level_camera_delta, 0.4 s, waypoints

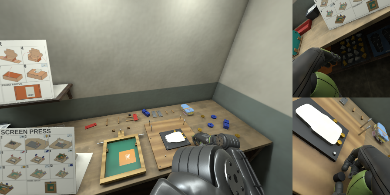R 306 593 395, 0 100 3, -25 -3 97, 13, tips 18 27 107, 17 66 108, 6 44 69, -10 41 61, -22 40 55. L -461 450 -198, 1 100 0, 49 0 -87, 96, tips 15 12 123, 21 -106 124, 4 -106 125, -13 -107 122, -28 -104 102. Base. Head -54 31. Camera 1419, 0 52 85, 100 0 0

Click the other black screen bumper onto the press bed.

R485476503499462500496t500503500i500497500m500500505r500500505l501499504 L500500500 B500500500
